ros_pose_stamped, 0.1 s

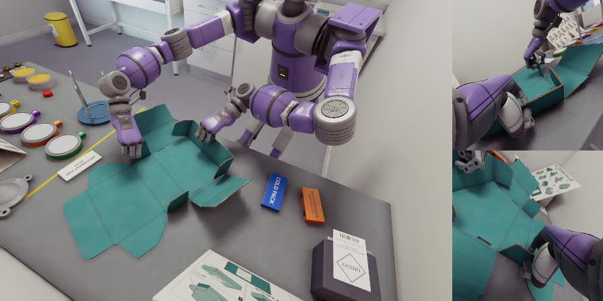R 697 -121 837, 22 -1 -97, 22 97 4, 0, tips 18 37 106, 20 51 106, 6 47 69, -10 42 57. L 484 -15 839, 28 -16 -94, -95 6 -30, 0, tips 18 -37 106, 19 -51 107, 6 -45 70, -10 -40 60. Base. Camera 844 378 1378, -53 -42 -74, -68 73 8
right_pose: {position: {x: 0.6969, y: -0.1207, z: 0.8370}, orientation: {x: 0.113, y: 0.987, z: 0.008, w: 0.113}}
right_gripper: {position: 0.0000}
right_thumb: {thumb_x: 0.0176, thumb_y: 0.0365, thumb_z: 0.1055}
right_index: {index_x: 0.0196, index_y: 0.0508, index_z: 0.1064}
right_middle: {middle_x: 0.0061, middle_y: 0.0471, middle_z: 0.0685}
right_ring: {ring_x: -0.0100, ring_y: 0.0418, ring_z: 0.0566}
left_pose: {position: {x: 0.4842, y: -0.0148, z: 0.8386}, orientation: {x: -0.666, y: 0.727, z: -0.158, w: 0.050}}
left_gripper: {position: 0.0000}
left_thumb: {thumb_x: 0.0177, thumb_y: -0.0365, thumb_z: 0.1056}
left_index: {index_x: 0.0195, index_y: -0.0508, index_z: 0.1072}
left_middle: {middle_x: 0.0063, middle_y: -0.0450, middle_z: 0.0698}
left_ring: {ring_x: -0.0099, ring_y: -0.0402, ring_z: 0.0600}
base: {forward: 0.0000, left: 0.0000, turn_left: 0.000}

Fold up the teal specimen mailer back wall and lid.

right_pose: {position: {x: 0.6974, y: -0.1212, z: 0.8367}, orientation: {x: 0.115, y: 0.987, z: 0.007, w: 0.113}}
right_thumb: {thumb_x: 0.0206, thumb_y: 0.0583, thumb_z: 0.0911}
right_index: {index_x: 0.0235, index_y: 0.0333, index_z: 0.0928}
right_middle: {middle_x: 0.0061, middle_y: 0.0461, middle_z: 0.0670}
right_ring: {ring_x: -0.0100, ring_y: 0.0417, ring_z: 0.0567}
left_pose: {position: {x: 0.4941, y: -0.0149, z: 0.8416}, orientation: {x: -0.675, y: 0.729, z: -0.114, w: 0.005}}
left_gripper: {position: 0.0004}
left_thumb: {thumb_x: 0.0207, thumb_y: -0.0586, thumb_z: 0.0905}
left_index: {index_x: 0.0242, index_y: -0.0309, index_z: 0.0902}
left_middle: {middle_x: 0.0063, middle_y: -0.0442, middle_z: 0.0678}
left_ring: {ring_x: -0.0099, ring_y: -0.0407, ring_z: 0.0575}
base: {forward: 0.0001, left: 0.0001, turn_left: 0.000}
